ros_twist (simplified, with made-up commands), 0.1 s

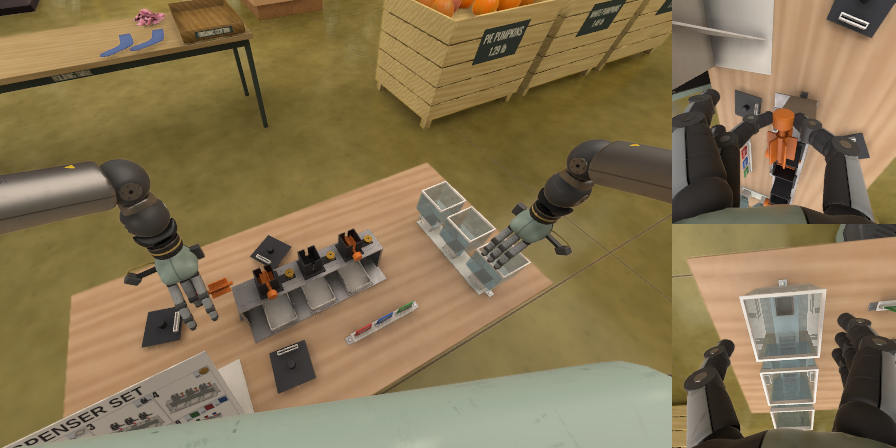R 470 -537 209, -1 0 -100, -33 94 0, 120, tips 0 -70 145, 23 67 147, 0 68 147, -23 67 147. L 427 281 234, -26 -9 -96, 90 35 -28, 19, tips 0 18 144, 23 -78 145, 0 -18 146, -23 -80 145. Base. Camera 129 -10 863, 59 -7 -80, -12 -99 0

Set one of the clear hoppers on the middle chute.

right_twist: {linear: {x: 0.000, y: 0.000, z: 0.000}, angular: {x: 0.00, y: 0.00, z: 0.00}}
right_gripper: {position: 0.120}
right_thumb: {thumb_x: 0.000, thumb_y: 0.000, thumb_z: 0.000}
right_index: {index_x: 0.000, index_y: 0.000, index_z: 0.000}
right_middle: {middle_x: 0.000, middle_y: 0.000, middle_z: 0.000}
right_ring: {ring_x: 0.000, ring_y: 0.000, ring_z: 0.000}
left_twist: {linear: {x: 0.033, y: -0.176, z: 0.036}, angular: {x: 0.04, y: 0.01, z: 1.36}}
left_gripper: {position: 0.004}
left_thumb: {thumb_x: 0.000, thumb_y: 0.000, thumb_z: 0.000}
left_index: {index_x: 0.000, index_y: 0.000, index_z: 0.000}
left_middle: {middle_x: 0.000, middle_y: 0.000, middle_z: 0.000}
left_ring: {ring_x: 0.000, ring_y: 0.000, ring_z: 0.000}
cmd_vel: {linear: {x: 0.000, y: 0.000}, angular: {z: 0.00}}
